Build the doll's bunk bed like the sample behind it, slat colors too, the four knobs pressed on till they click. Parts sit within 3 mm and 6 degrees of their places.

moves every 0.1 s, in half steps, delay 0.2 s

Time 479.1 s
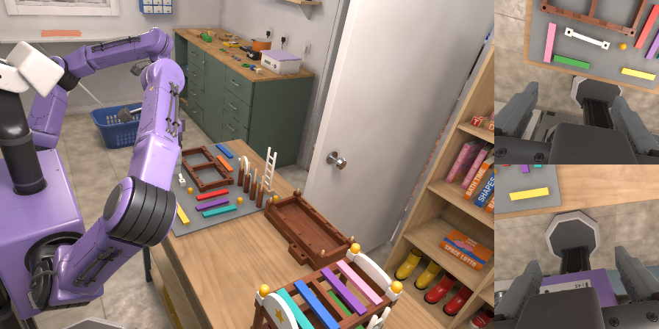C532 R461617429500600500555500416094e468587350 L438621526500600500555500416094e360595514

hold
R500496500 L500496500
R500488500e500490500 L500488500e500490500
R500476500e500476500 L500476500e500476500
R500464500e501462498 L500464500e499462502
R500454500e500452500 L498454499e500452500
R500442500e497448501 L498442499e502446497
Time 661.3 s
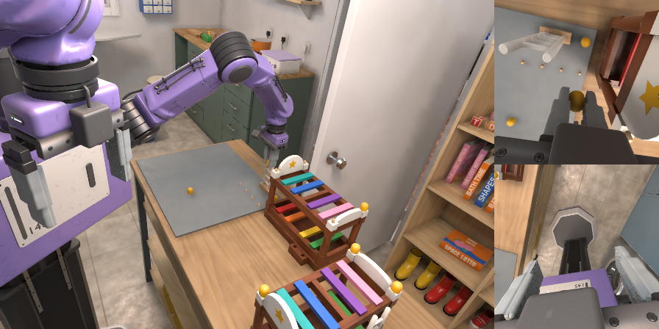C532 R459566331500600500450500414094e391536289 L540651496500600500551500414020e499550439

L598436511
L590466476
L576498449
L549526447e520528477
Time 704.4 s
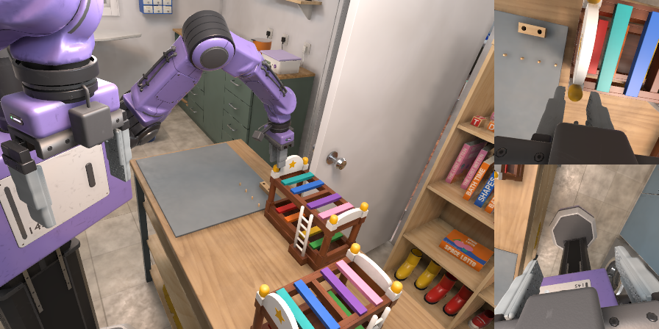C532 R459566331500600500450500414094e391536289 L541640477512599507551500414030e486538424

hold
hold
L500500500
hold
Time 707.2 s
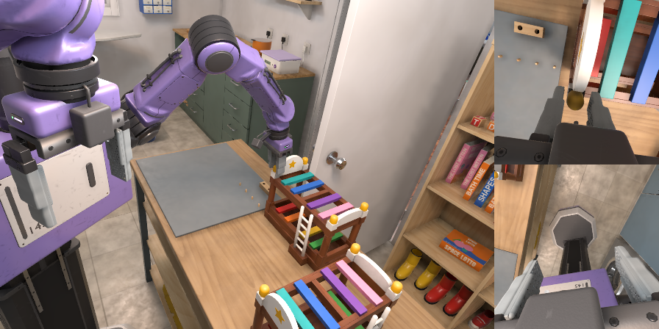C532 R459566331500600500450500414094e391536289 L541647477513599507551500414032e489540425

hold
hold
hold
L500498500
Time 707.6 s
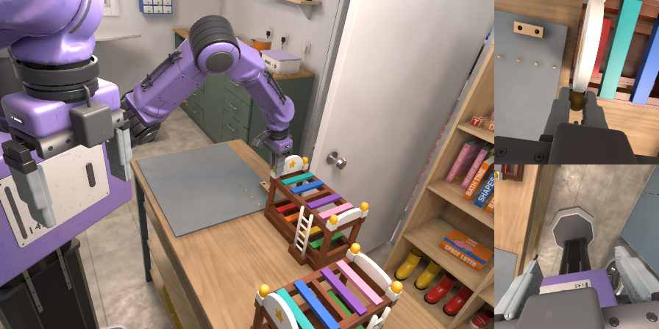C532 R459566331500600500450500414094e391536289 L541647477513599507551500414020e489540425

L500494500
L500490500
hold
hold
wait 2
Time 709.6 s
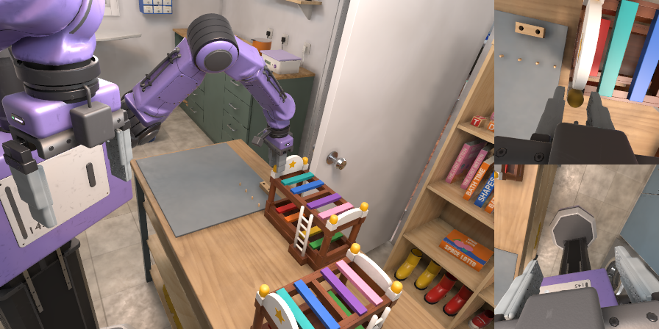C532 R459566331500600500450500414094e391536289 L541644477512599507551500414031e488539424

L527484430498500503500e492510454
L536500405497500505539
L543512391497500505500
L544518389497500505500
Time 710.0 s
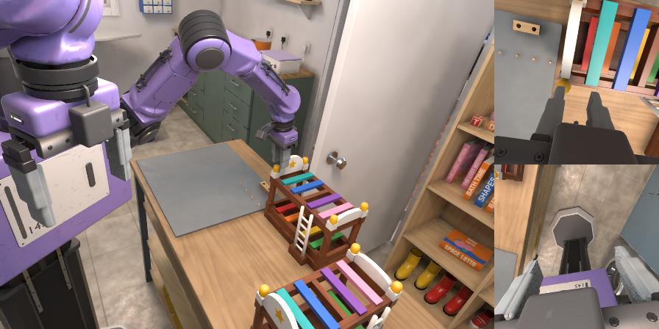C532 R459566331500600500450500414094e391536289 L543638471512599507551500414031e485538419

L543522391497500505500
L542522392495500504500
L541522394495500504500e510532462
L539522398495500504500
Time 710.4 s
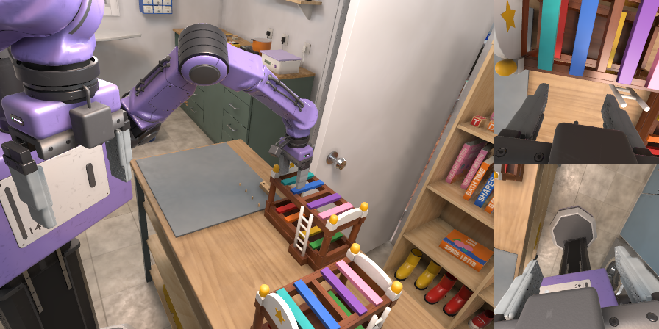C532 R459566331500600500450500414094e391536289 L551641451508600505551500414070e485543410

L530518416
L522512441
L511506469
hold
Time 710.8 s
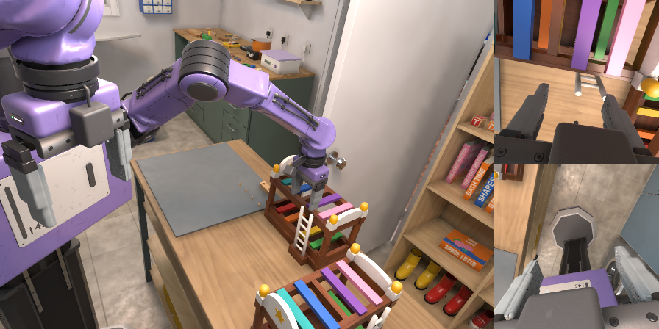C532 R459566331500600500449500414094e391536289 L558644433505600503551500414070e487548404

hold
L499500502499500502500
L500500500
hold
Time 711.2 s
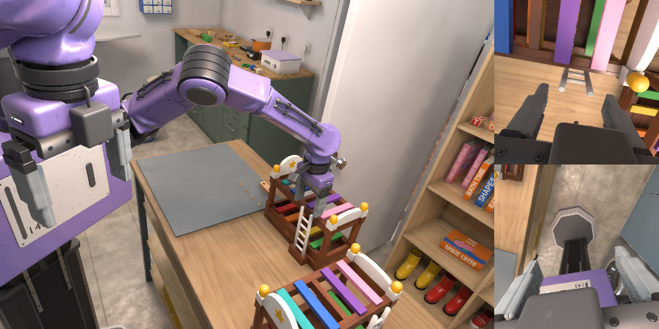C532 R459566331500600500450500414094e391536289 L559645429505600503551500414070e487549403

hold
L499510502
L499520502
L500532500
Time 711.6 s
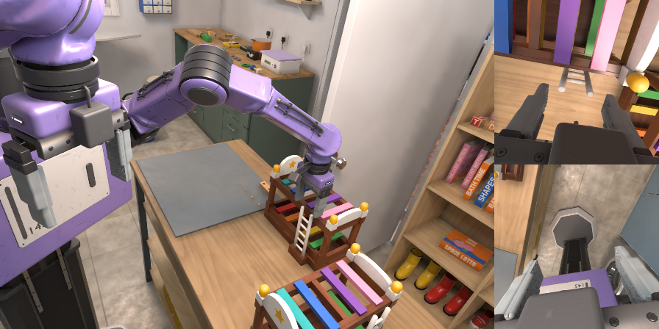C532 R459566331500600500450500414094e391536289 L559645429505600503551500414070e487549403

L501538498
L501538498
L500532500
L499518502
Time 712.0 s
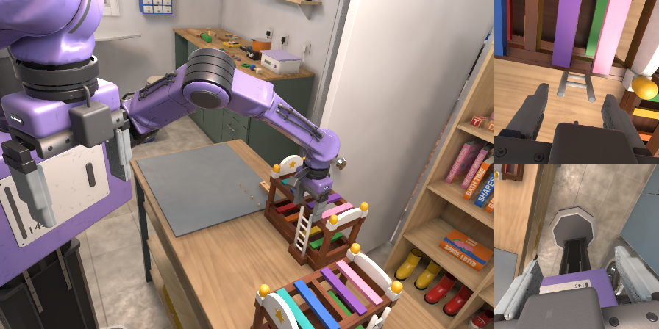C532 R459566331500600500450500414094e391536289 L559650429504600503551500414070e489551404

L499508502
hold
L500500500500502500470
hold
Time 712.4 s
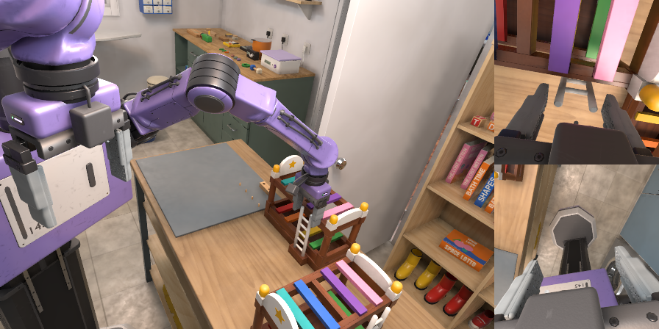C532 R459566331500600500450500414094e391536289 L559654430505600503551500414070e491553404

hold
hold
hold
L502500501499500502500
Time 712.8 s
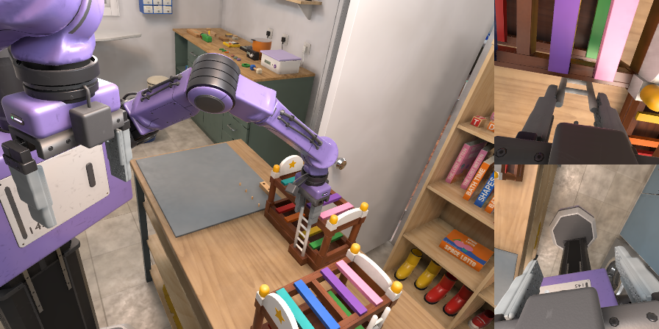C532 R459566331500600500450500414094e391536289 L559654430504600503551500414049e491553404

L507500504498500503500
L509500505494500506500
L510500506494500506500
hold
L503500502499500502500
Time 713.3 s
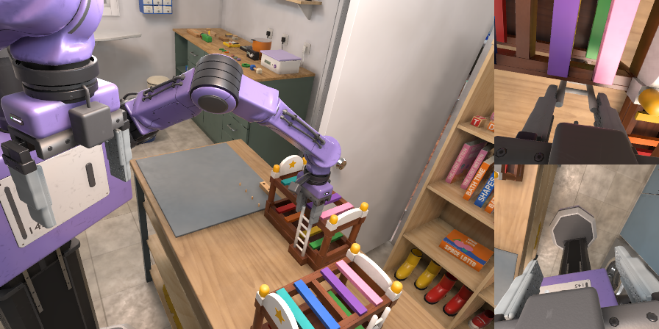C532 R459566331500600500450500414094e391536289 L560654430502600501551500414049e492554405

hold
hold
hold
L502500501500500500509
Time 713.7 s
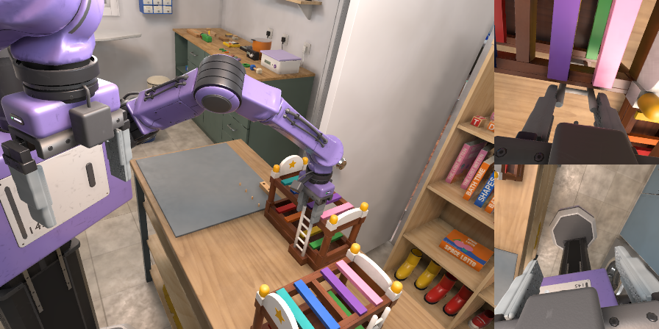C532 R459566331500600500450500414094e391536289 L561654431500600500551500414049e494554407

hold
L500500500500500500513
L500500500
Le498504492
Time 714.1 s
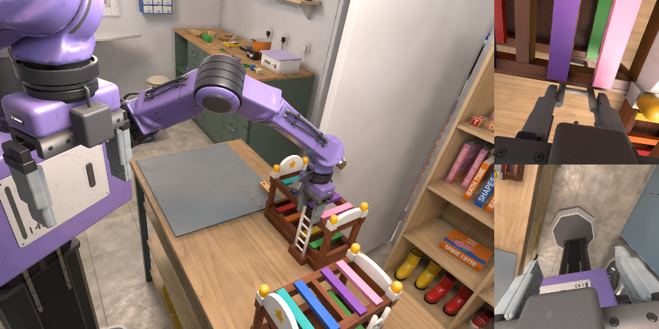C532 R459566331500600500450500414094e391536289 L561654431500600500551500414061e494554407

hold
hold
hold
hold
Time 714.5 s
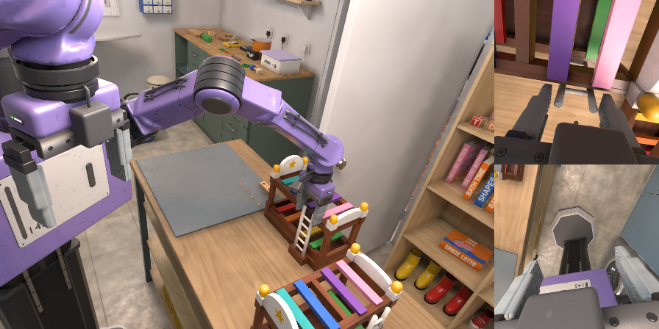C532 R459566331500600500450500414094e391536289 L561654431500600500551500414062e494555406

hold
hold
hold
hold
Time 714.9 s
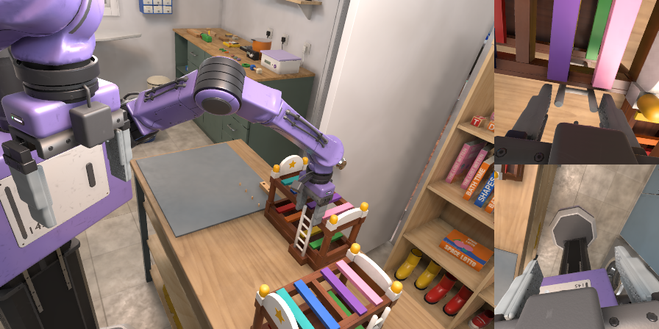C532 R459566331500600500450500414094e391536289 L561654431500600500551500414062e494555406

hold
hold
hold
hold
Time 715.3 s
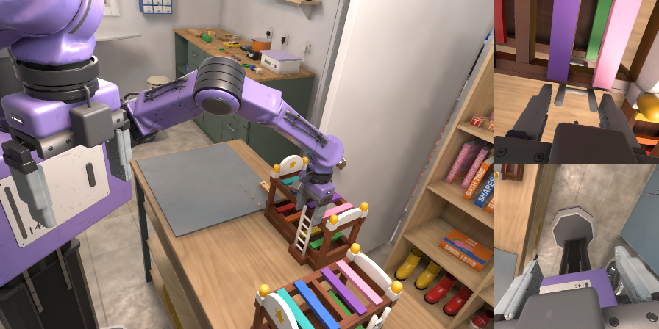C532 R459566331500600500450500414094e391536289 L561654431500600500551500414062e494555406

hold
hold
hold
hold
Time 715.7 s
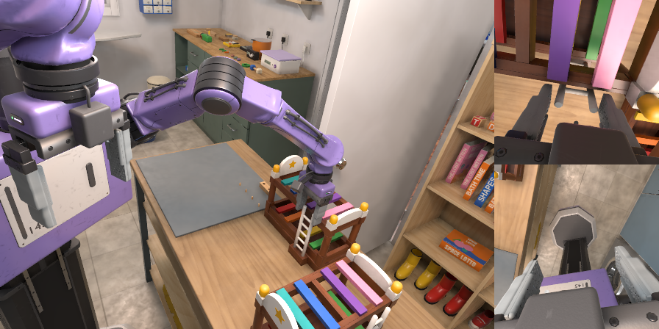C532 R459566331500600500450500414094e391536289 L561654431500600500551500414062e494555406

L500488500
L500476500
L500452500
L497434498
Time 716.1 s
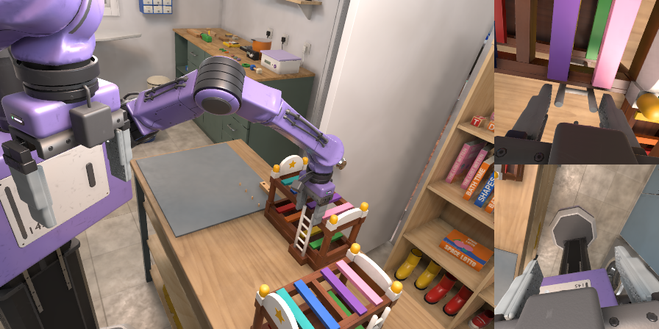C532 R459566331500600500450500414094e391536289 L561653431500600500551500414062e494555406

L486420492
L471418483
L453422473
L441426466e425444489
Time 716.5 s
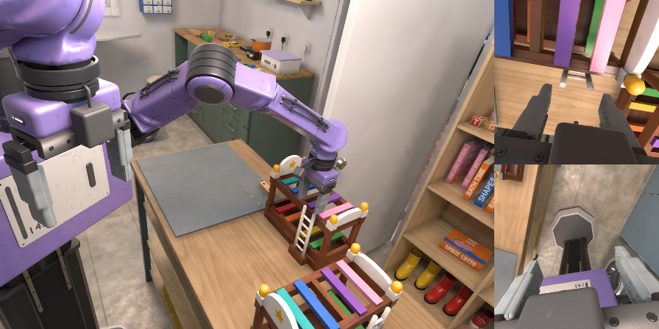C532 R459566331500600500450500414094e391536289 L560642430500600500551500414062e490550407

L434434462e422440503
L436440463e423444509
L447454472e438460508
L463468481e457474507
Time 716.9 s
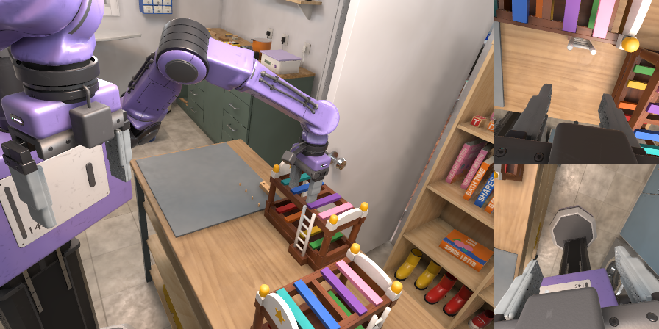C532 R459566330500600500449500414094e391536289 L550629424501600500551500414062e477540405

L481486489
hold
hold
L500500500
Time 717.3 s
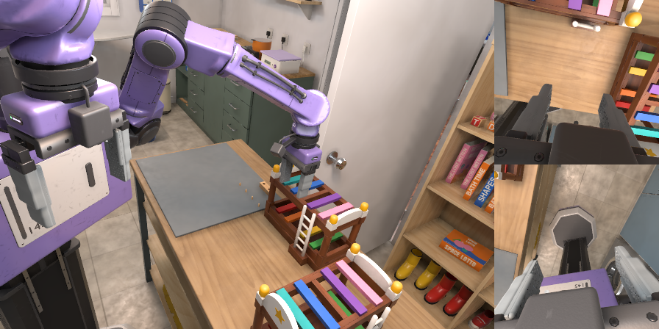C532 R459566331500600500450500414094e391536289 L543624421500600500551500414062e468534406

hold
hold
hold
hold
hold
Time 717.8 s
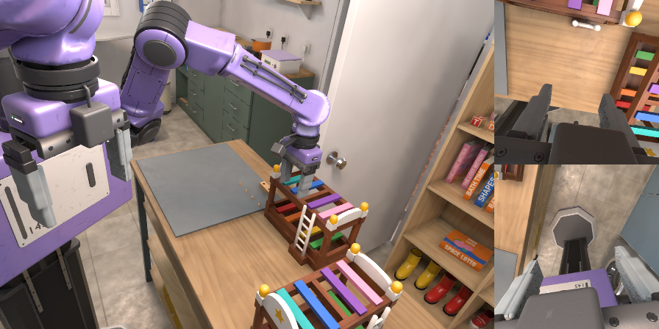C532 R459566331500600500450500414094e391536289 L543624421500600500551500414062e468534406

hold
hold
hold
hold
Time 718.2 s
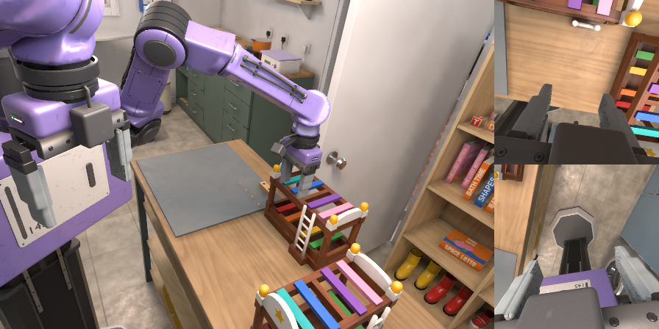C532 R459566331500600500450500414094e391536289 L543624421500600500551500414062e468534406

hold
hold
hold
hold
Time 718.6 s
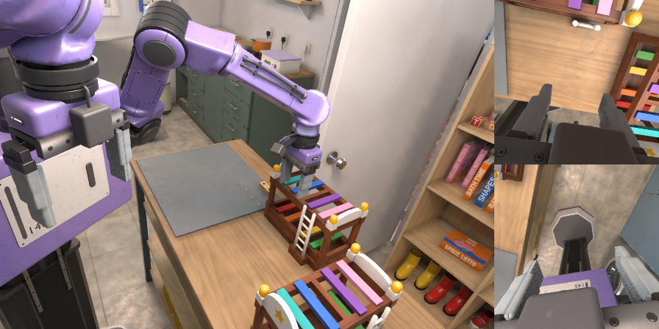C532 R459566331500600500450500414094e391536289 L543624421500600500551500414062e468534406

done
